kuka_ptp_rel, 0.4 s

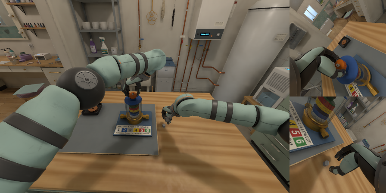R joints 82 54 -76 102 75 -68 74, 562 -105 52, 0 0 -100, 94 34 0, 29, tips 13 18 104, 18 60 105, 3 61 105. L joints 119 12 -113 36 155 -135 174, 600 71 193, 0 1 -100, -5 -100 -1, 28, tips 14 -19 104, 18 -60 105, 3 -61 105. Torso joints 248. Base. Head 1 28. Camera 151 1 500, 81 2 -58, 2 -100 0

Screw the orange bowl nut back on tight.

R: PTP_REL {A1 -0.04, A2 -0.29, A3 -0.08, A4 -0.26, A5 -0.08, A6 -0.01, A7 0.01}
R: GRIP(29.8)
L: PTP_REL {A1 2.12, A2 17.29, A3 7.56, A4 33.86, A5 -31.04, A6 27.20, A7 -28.14}
L: GRIP(13.5)
L: SET_thumb({thumb_x -1.1, thumb_y 1.6, thumb_z 1.5})
L: SET_index({index_x 0.7, index_y -0.1, index_z 0.6})
L: SET_middle({middle_x -0.8, middle_y 1.6, middle_z -0.3})
